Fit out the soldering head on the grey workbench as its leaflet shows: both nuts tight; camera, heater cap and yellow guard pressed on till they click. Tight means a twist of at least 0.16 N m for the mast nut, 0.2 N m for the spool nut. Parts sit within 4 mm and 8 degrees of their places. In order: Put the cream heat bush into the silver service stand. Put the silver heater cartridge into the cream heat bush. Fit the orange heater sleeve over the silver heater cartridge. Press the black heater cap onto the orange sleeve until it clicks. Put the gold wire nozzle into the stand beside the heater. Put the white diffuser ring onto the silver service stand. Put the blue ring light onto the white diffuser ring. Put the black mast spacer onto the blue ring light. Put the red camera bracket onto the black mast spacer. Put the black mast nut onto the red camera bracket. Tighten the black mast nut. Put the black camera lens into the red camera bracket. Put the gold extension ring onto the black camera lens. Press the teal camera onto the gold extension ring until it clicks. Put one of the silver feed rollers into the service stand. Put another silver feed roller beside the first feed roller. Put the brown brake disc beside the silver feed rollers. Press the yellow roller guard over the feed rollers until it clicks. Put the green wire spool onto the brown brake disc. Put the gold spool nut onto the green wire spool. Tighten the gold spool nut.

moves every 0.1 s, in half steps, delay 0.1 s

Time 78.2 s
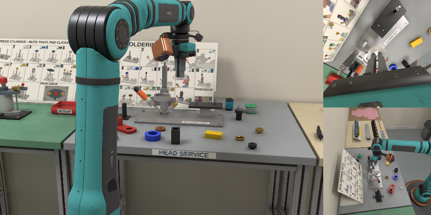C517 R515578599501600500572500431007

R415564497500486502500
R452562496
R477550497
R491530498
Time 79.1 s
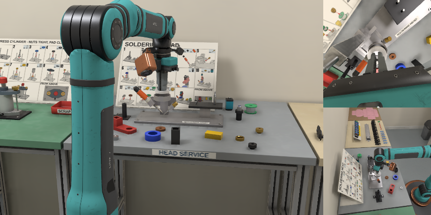C517 R501591599500600500577500437007

hold
R502498498
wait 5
R500500498500500498500
R500504498498500498500
R500512498
R500516498
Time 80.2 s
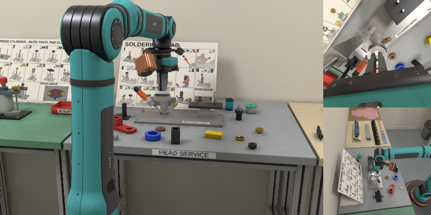C517 R501591599500600500577500437007

R502522498
R501522496
R501522496
R500516498
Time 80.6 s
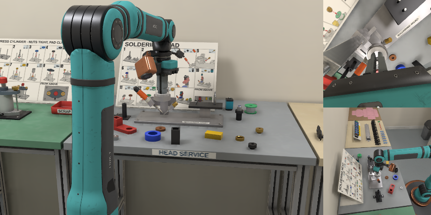C517 R501595599500600499577499437007

R500508498
hold
R500500498
hold
hold
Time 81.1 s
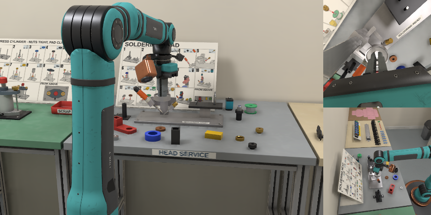C517 R501596599500600499577499437007

R500500498500500500495
hold
hold
hold
